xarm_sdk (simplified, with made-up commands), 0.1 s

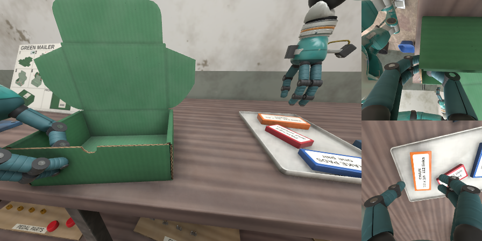R 558 -331 95, 0 0 -100, -95 30 0, 69, tips 0 -43 145, 12 43 147, -12 42 147. L 334 185 53, 0 -64 -77, 100 0 -1, 0, tips 0 7 144, 12 -7 146, -12 -6 146. Base. Head 0 25. Camera 198 0 182, 91 0 -42, 0 -100 0
right.set_servo_cartesian([557.7, -331.4, 95.2, -180.0, -0.1, -107.7])
right.set_gripper_position(462)
right.move_thumb(0.0, -43.4, 145.4)
right.move_index(11.5, 42.6, 146.8)
right.move_middle(-11.5, 41.9, 146.8)
left.set_servo_cartesian([334.4, 185.0, 52.5, -179.5, 39.4, 90.4])
left.set_gripper_position(0)
left.move_thumb(0.0, 7.4, 144.3)
left.move_index(11.5, -6.8, 145.6)
left.move_middle(-11.5, -6.1, 146.2)
base.move(0.0, 0.0, 0.0)
head.move(0.0, 25.1)

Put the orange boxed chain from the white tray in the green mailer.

right.set_servo_cartesian([557.1, -331.4, 50.1, -180.1, -0.2, -107.7])
right.set_gripper_position(465)
right.move_thumb(0.0, -44.3, 145.4)
right.move_index(11.5, 42.7, 146.4)
right.move_middle(-11.5, 42.2, 146.8)
left.set_servo_cartesian([334.0, 185.2, 48.7, -179.3, 39.3, 90.5])
left.move_thumb(0.0, -13.9, 131.2)
left.move_index(11.5, 9.2, 137.3)
left.move_middle(-11.5, 13.2, 136.7)
base.move(-0.1, 0.1, 0.0)
